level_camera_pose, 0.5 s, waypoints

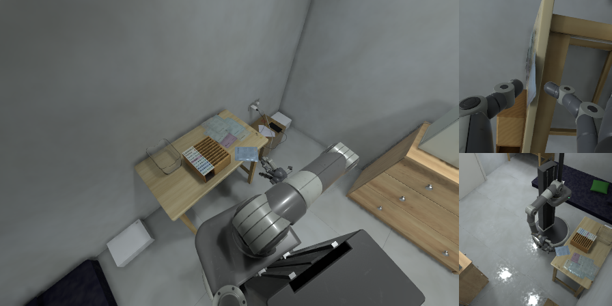R 221 929 583, -58 5 81, 11 99 1, 32, tips 0 -31 175, 30 121 160, 0 24 177, -30 121 160. Base. Head -28 55. Camera 932, 0 82 57, 100 0 0
R555732396442505581511599501032t500500500i500500500m500500500r500500500 B500500500 E500500

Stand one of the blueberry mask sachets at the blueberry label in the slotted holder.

R546733407446503584502600498029t500503500i500503498r500502498
